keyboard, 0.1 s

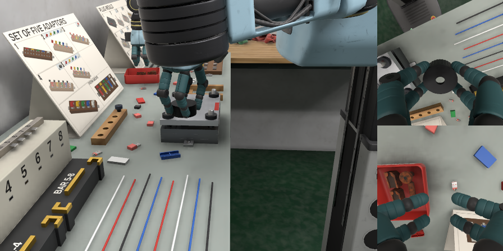R -172 319 1314, 0 100 0, 2 0 -100, 28, tips 19 -22 109, 19 23 109, -19 22 109, -19 -23 109. L -15 258 717, -1 100 -1, -49 -1 -87, 32, tips 19 24 130, 19 -24 130, -19 -24 130, -19 24 130. Base. Camera 392, -1 39 92, 100 2 0

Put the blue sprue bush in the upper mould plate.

R> a5 s23 x1 L> x15
